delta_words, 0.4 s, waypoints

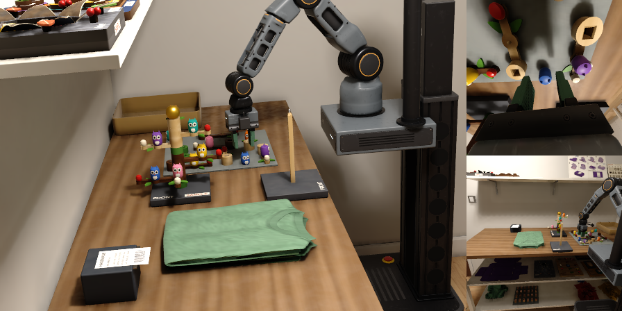R -21 700 2022, 0 100 0, 98 0 21, 40. Base. Camera 1594, -3 34 94, 100 8 0

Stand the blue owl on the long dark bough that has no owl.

R right 2 down 2 near 16 tipaway 0 B500500500
